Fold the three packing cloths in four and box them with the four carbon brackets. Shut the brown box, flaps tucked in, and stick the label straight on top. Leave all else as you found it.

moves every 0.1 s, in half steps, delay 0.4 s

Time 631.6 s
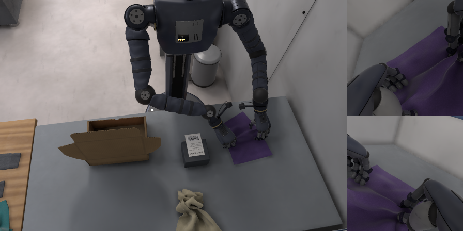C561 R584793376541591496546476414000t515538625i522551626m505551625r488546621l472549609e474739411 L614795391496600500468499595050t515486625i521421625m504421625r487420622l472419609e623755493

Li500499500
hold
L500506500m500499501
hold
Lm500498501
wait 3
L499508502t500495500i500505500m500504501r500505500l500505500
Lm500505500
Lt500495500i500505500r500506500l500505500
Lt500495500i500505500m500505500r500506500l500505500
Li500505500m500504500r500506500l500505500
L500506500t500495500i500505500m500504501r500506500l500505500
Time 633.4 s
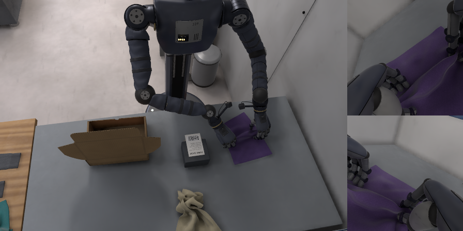C561 R584793376541591496546476414000t515538625i522551626m505551625r488546621l472549609e474739411 L613795391496600499468500595037t515480625i521428625m504428625r487429622l472427609e623755493

Lt500494500i500505500r500506500l500505500
Lt500494500i500505500m500504501r500506500l500505500
Lt500494500i500506500m500504501r500506499l500505500
Lt500493499i500506500m500505500r500506499l500505500
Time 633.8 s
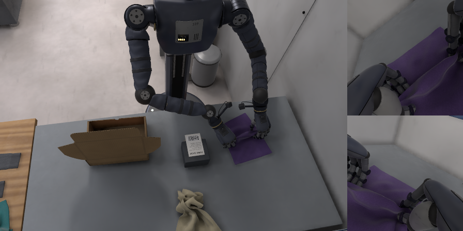C561 R584793376541591496546476414000t515538625i522551626m505551625r488546621l472549609e474739411 L613795391496600499469499595028t515476625i521433625m504433625r487436622l472432609e623755493

Lt500493499i500506500m500505500r500506500l500505500
Lt500493499i500506499m500505500r500505500l500505500
L499506502i500507499m500505500r500505500l501506500
L499508502t500494500i500507500m500505500r500504500l501506500
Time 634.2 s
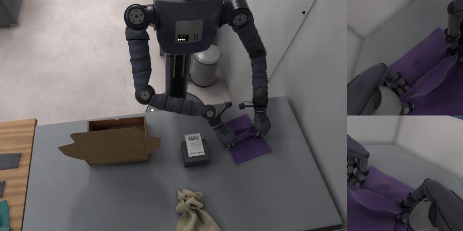C561 R584793377541591496546476414000t515538625i522551626m505551625r488546621l472549609e474739411 L614795391496600499469499595016t515470625i521439626m504439625r487444622l472439609e623755493

Lt500498500m500505500l501505500
Lt500498499i500502499m500506500
Lm500506500
L501508503t500490498i499505499m500502499
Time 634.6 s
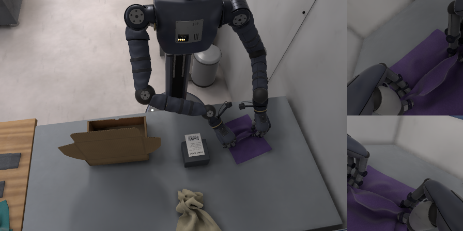C561 R584793376541591496546476414000t515538625i522551626m505551625r488546621l472549609e474739411 L614795391496600499468499595007t515466625i521444626m504445625r487450622l472446609e623755493

Lt502477493i499512496m500503497
Lt504465486i498518493m500506496
Lt505461481i498521490m501509494
Lm501510495
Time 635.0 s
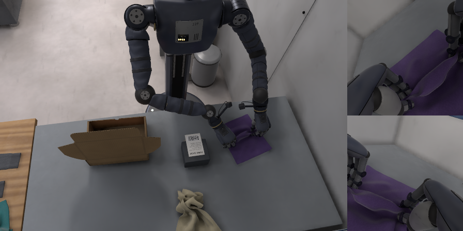C561 R584793376541591496546476414000t515538625i522551626m505551625r488546621l472549609e474739411 L613795390496600499469499595005t515468625i521446626m504450626r487453622l473451609e623755493

hold
hold
hold
hold
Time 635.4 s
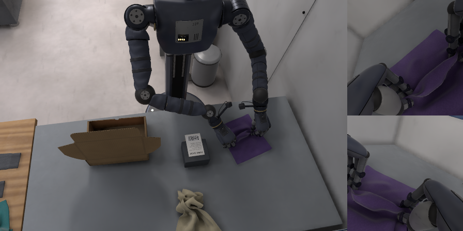C561 R584793377541591496546476414000t515538625i522551626m505551625r488547621l472549609e474739411 L614795391496600500469499595002t515464625i522448626m504448626r487452622l473451609e623755493

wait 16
R503494499 L502500501
R503484499 L502490501501498503500
R501470498499500502500 L502472501498498504500
R500460500 L500458500496500503500
R500450500499500502500 L500448500496500505500
R498446499e494472479 L499440497497500505500
R496444498499502502500e495468478 L498438495496502507500
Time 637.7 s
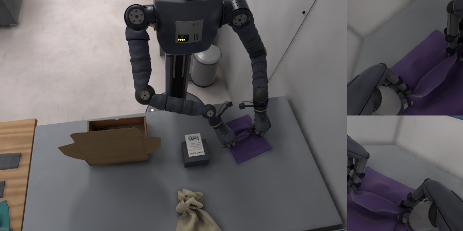C561 R584792377541591496546476414000t515538625i522551626m505551625r488547622l472549609e474738410 L613794391496600500468499595002t515464625i521448626m503447626r487452622l473451609e624755493

R495444497498504504500 L499440493496504507500
R495442497498506504500 L497440492496506507500
R495440497499506502500 L496440489496510509500
R493440496499508502500 L495440487496510509500
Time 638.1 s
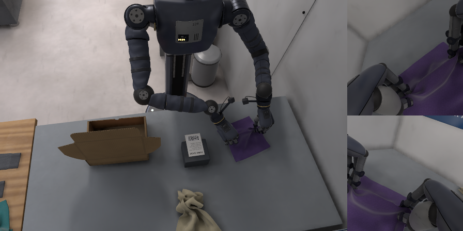C561 R584782376540592496546476414000t515538625i522551626m505551625r487547622l472549609e473734407 L613784391492600497468500595002t515464625i521448626m503447626r487452622l473451609e626753492

R489440495496508503500e499472484 L496440485497510510500
R488442497496508503500e499470484 L492442485497512510500
R487442496496508503500 L489442486496512509500
R482442496499508502500 L487442485495510506500
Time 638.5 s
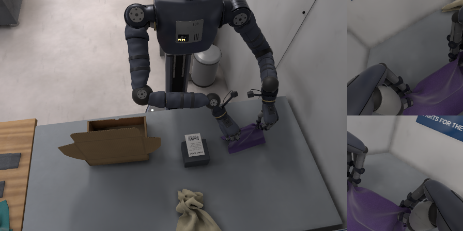C561 R582770376538592493543476413000t515538624i522551626m505551625r487547622l472549609e472729404 L613771389486599495472501596002t515464625i521448626m503447626r487452622l473451609e630750489

R479444497497508501500 L485444486496508505500
R478450496497508501500 L479450488498508504500
R479458497499508502500 L481458489498508504500
R484468497499506502500e495480491 L487468491496506503500
